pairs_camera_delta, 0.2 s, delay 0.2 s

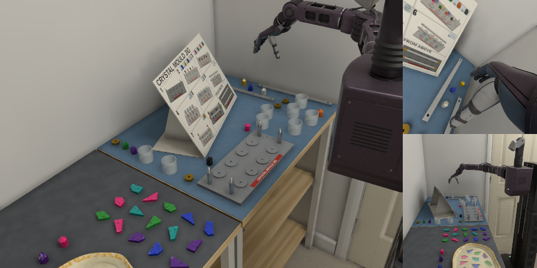R 246 -306 1417, 6 82 57, -74 -34 58, 81, tips 13 -10 103, 18 89 104, 3 90 105, -11 90 102, -24 88 86. Base. Camera 759, -6 -82 -57

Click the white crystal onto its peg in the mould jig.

position x=+2 y=+22 z=+15 | base forward=+0 left=+0 turn_left=+0.0
